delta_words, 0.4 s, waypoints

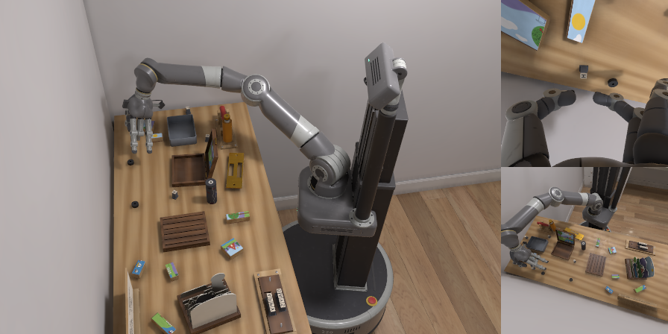R -456 1352 1540, -33 93 -17, 44 -1 -90, 27, tips 0 -26 158, 30 122 159, 0 24 160, -30 123 158. Base. Camera 1433, 1 71 71, 100 -1 0

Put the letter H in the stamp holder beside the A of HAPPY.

R left 1 down 19 away 2 tipaway 0 open 1t500500500i500503497m500500500r500502498 B500500500
